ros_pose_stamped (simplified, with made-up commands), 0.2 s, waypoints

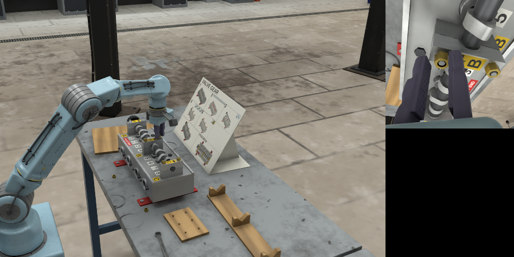R 601 83 184, -1 0 -100, -86 -50 1, 20. Base. Camera 83 -1295 922, 39 81 -43, 90 -43 1
pose: {position: {x: 0.6011, y: 0.0832, z: 0.1835}, orientation: {x: 0.867, y: -0.498, z: -0.003, w: 0.003}}
gripper: {position: 0.0202}
base: {forward: 0.0000, left: 0.0000, turn_left: 0.000}

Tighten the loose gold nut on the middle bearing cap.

pose: {position: {x: 0.6006, y: 0.0834, z: 0.1836}, orientation: {x: 0.867, y: -0.499, z: -0.003, w: 0.003}}
gripper: {position: 0.0002}
base: {forward: 0.0000, left: -0.0006, turn_left: 0.000}
